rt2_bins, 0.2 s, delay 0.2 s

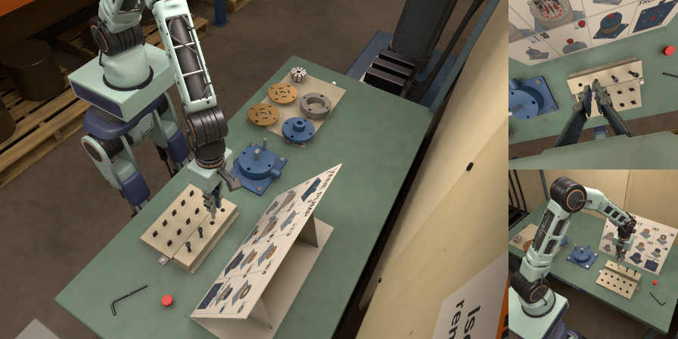R 482 -202 122, 1 0 -100, -2 -100 0, 10. Base. Camera 809 -616 924, -29 55 -78, 86 51 4

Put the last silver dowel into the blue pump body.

0 126 163 137 128 128 128 255 128 128 128
